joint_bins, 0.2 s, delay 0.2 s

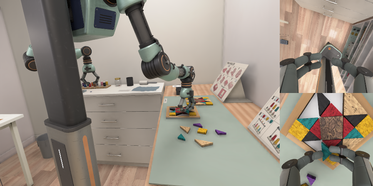R joints 5 13 78 14 -83 20, 438 -334 39, 0 0 -100, 92 -39 0, 14, tips 0 -16 130, 12 14 131, -12 14 131. L joints -24 39 134 36 -101 152, 288 315 211, 1 0 -100, 58 -81 1, 22, tips 0 20 130, 12 -19 131, -12 -19 130. Torso joints 919. Base. Camera -446 -623 390, 80 56 -24, 56 -83 -8

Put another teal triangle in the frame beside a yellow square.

126 128 128 126 130 127 0 128 128 128 128 128 128 128 128 128 128 128 128 128 128 128 44 128 128 128 128 128 128 128 128 128 128 128 128 128
